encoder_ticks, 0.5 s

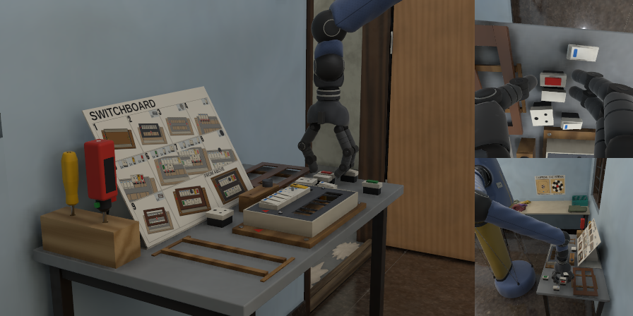R joints 84 60 -119 88 -55 -2 -58, 699 -565 46, 0 1 -100, -100 6 0, 53, tips 0 -39 176, 15 37 178, -15 37 178. Torso joints 815. Camera 137 995 467, 46 -86 -23, -88 -47 -2
3006,2731,689,3052,1417,2026,1388,53,0,-39,176,15,37,178,-15,37,178,815

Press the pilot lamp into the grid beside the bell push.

3001,2727,688,3046,1423,2027,1382,54,0,-39,176,15,37,178,-15,36,178,815
